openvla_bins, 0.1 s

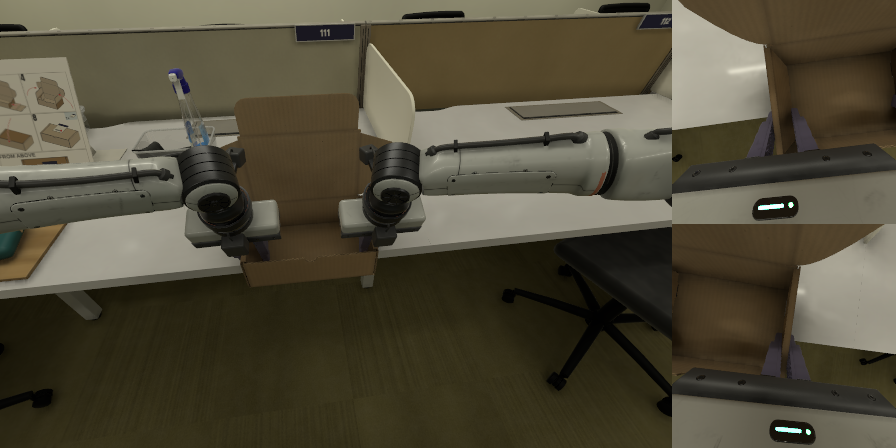R 64 48 610, -5 43 90, 99 -9 9, 9. L -155 62 581, -3 44 90, 99 -11 9, 28. Base. Camera 1230, 0 -71 -70

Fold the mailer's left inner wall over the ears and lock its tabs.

128 128 128 128 128 128 0 125 128 127 129 128 127 45 128 128 128
